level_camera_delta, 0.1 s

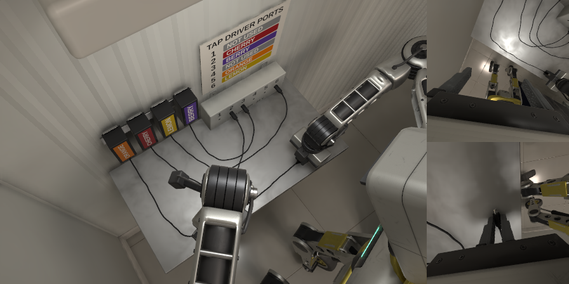R 283 952 356, 1 100 0, 62 0 -79, 14. L 18 642 117, 0 100 0, 63 0 78, 110. Base. Camera 967, 0 92 40, 100 0 0

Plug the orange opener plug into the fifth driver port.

R498480505500494500486 L500500500 B500500500
